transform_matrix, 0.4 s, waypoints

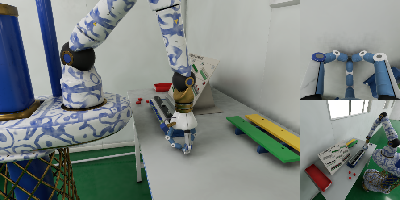R 392 -125 5, 0 0 -100, 1 100 0, 12, tips 0 -15 132, 11 7 132, -12 6 132. Base. Camera 176 -765 406, 15 94 -30, 98 -17 -4
matrix: -1.000 0.011 0.004 0.392 0.011 1.000 0.001 -0.125 -0.004 0.001 -1.000 0.005; gripper: 0.012; thumb: 0.000 -0.015 0.132; index: 0.011 0.007 0.132; middle: -0.012 0.006 0.132
base: 0.000 0.000 0.000

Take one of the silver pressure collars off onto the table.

matrix: -0.998 0.057 0.005 0.392 0.057 0.998 0.001 -0.124 -0.004 0.002 -1.000 0.005; gripper: 0.016; thumb: 0.000 -0.017 0.132; index: 0.014 0.009 0.132; middle: -0.014 0.007 0.132
